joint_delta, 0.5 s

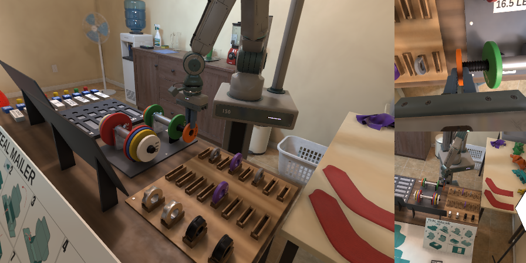R joints 6 27 -31 138 39 23 -45, 333 -184 109, 0 1 -100, -45 -89 -1, 10. Torso joints 560. Base. Camera 1057 -20 471, -87 -16 -47, -22 97 7

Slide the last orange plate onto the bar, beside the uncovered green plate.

R560504500489490507451490 B500500500
